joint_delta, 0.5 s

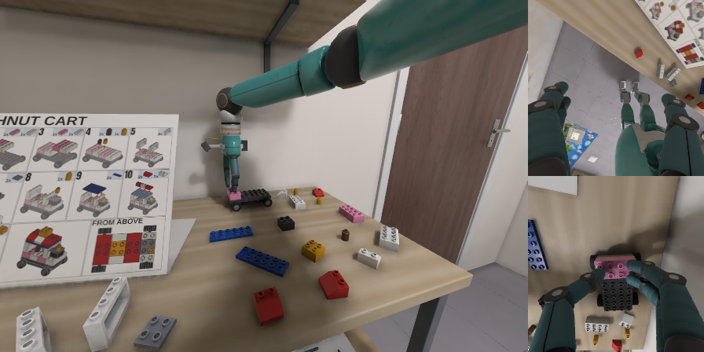R joints 91 64 -80 62 97 -78 45, 600 -374 71, 2 0 -100, 89 -45 1, 29, tips 0 -24 145, 12 23 146, -12 22 146. L joints 111 70 -59 98 110 -110 148, 455 221 339, 0 0 -100, 0 -100 0, 126, tips 0 75 145, 12 -74 147, -12 -74 147. Torso joints 449. Base. Head -46 15. Camera 169 -66 240, 67 -69 -26, -72 -70 0

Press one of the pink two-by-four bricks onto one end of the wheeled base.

R506510502513498489505490t500506499i500495499m500496499 L505501502500501497502500 T499 B500500500 E500500
